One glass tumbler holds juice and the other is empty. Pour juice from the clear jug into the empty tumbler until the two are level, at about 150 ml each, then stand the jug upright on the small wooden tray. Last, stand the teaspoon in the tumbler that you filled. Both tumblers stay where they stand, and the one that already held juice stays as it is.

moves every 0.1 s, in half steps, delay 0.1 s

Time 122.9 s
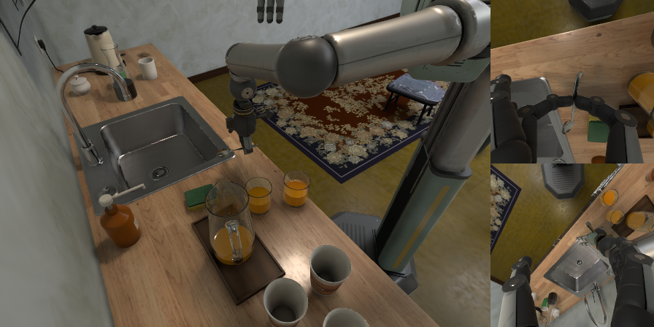C543 R517554454500600500477500403126t500425645i523574647m500574647r477574647e580481502 L494650430497600507529507404000t500513629i523407636m500495630r477406636e526551364

L504468502
L504486502
hold
hold
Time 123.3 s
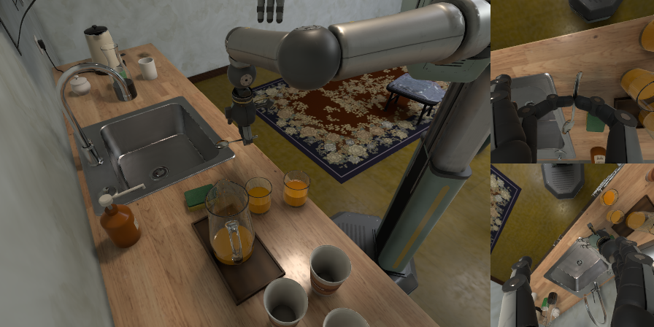C543 R517554454500600500477500403126t500425645i523574647m500574647r477574647e580481502 L494645430498600507529507404000t500513629i523407636m500495630r477406636e526549363

hold
L504498500500500496500e495492506
L509496496500502491500e497484510
L518494491501502485500e497482505
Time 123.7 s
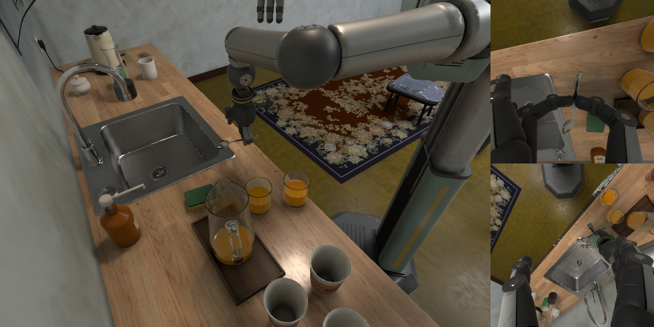C543 R517554454500600500477500403126t500425645i523574647m500574647r477574647e580481502 L494645430500600507529506404000t500513629i523407636m500495630r477406636e526548364

L530492486503504477500e498480499
L544488475504504471500e503480495
L556484466503504468500e505482487
L570482459502506465500e506478483
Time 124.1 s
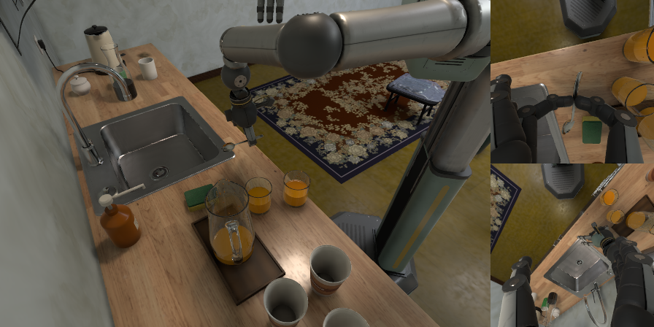C543 R517554454500600500477500403126t500425645i523574647m500574647r477574647e580481502 L501643425518598509527503404000t500513629i523407636m500495630r477406636e527543362

L579480455502506465500e509480478
L584478453504506466500e514480473
L585478451503504468500e515484470
L586480450503504468500e516494468
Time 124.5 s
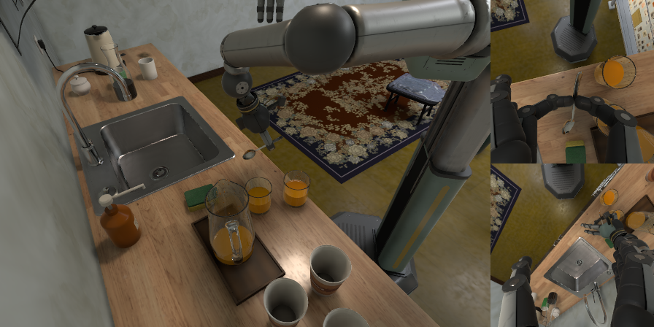C543 R517554454500600500477500403126t500425645i523574647m500574647r477574647e580481502 L518639415542590510523500403000t500513629i523407636m500495630r477406636e530539355

L584480449503506468500t500497497m500503499e515496471
L580482449502506465500e508488488
L573482454502506465500e504490493
L563486460502504465500e497502505
